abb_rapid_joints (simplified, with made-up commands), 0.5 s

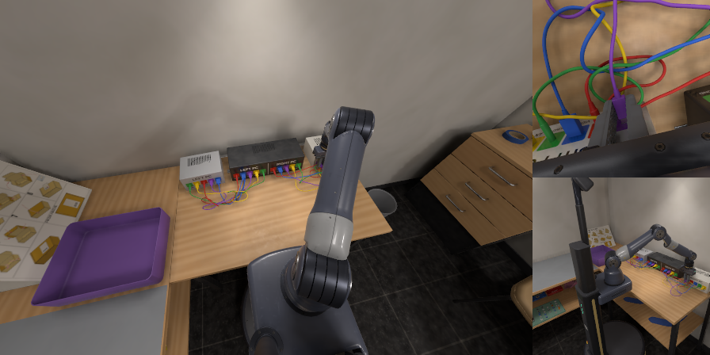R joints 28 66 56 0 58 -29, 578 -279 53, -1 0 -100, -2 100 0, 15. Torso joints 552. Base. Head -12 53. Camera 14 137 770, 59 -12 -80, -20 -98 0
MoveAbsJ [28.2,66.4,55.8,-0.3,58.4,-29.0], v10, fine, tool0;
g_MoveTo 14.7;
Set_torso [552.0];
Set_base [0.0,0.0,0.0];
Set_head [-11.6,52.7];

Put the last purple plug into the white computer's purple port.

MoveAbsJ [27.6,67.7,52.8,-0.1,59.6,-28.7], v30, fine, tool0;
g_MoveTo 0.4;
